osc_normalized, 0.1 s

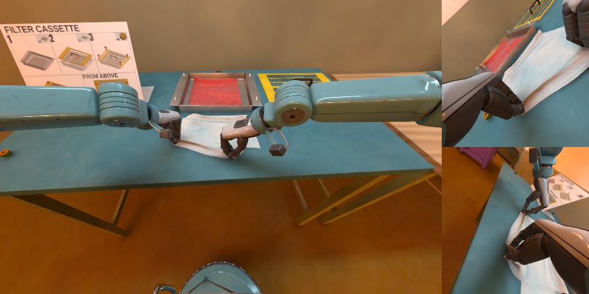R 479 -36 16, 1 1 -100, 38 92 2, 0, tips 16 40 125, 21 58 126, 3 49 126. L 539 151 16, 1 -1 -100, -96 28 -1, 0, tips 15 -38 125, 18 -51 126, 5 -43 122. Base. Head 0 50. Camera 196 0 379, 64 0 -76, 0 -100 0

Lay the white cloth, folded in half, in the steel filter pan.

[0.006, 0.000, 0.012, 0.000, 0.000, 0.000, 1.00, 0.000, 0.000, 0.000, 0.000, 0.000, 0.000, 0.000, 0.000, 0.000, 0.006, 0.000, 0.012, 0.000, 0.000, 0.000, 1.00, 0.000, 0.000, 0.000, 0.000, 0.000, 0.000, 0.000, 0.000, 0.000, 0.000, 0.000, 0.000, 0.000, 0.000]
